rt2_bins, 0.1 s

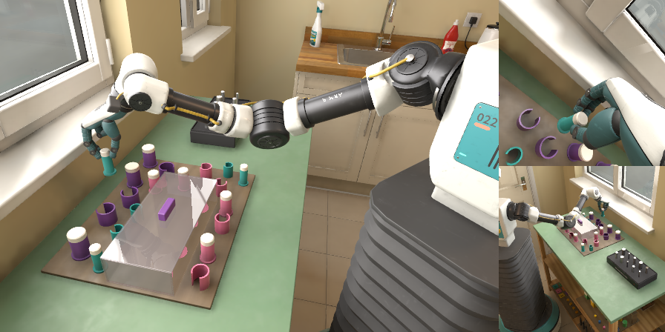R 534 -611 175, 0 0 -100, 77 -63 0, 16, tips 15 30 124, 24 62 125, 6 62 126, -10 43 56, -22 42 51. Base. Camera 668 151 616, -50 -67 -55, -82 57 5

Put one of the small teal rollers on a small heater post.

0 128 127 128 128 128 128 253 128 128 128 128 128 128 128 128 128 128 128 128 128 128 128 122 122 123
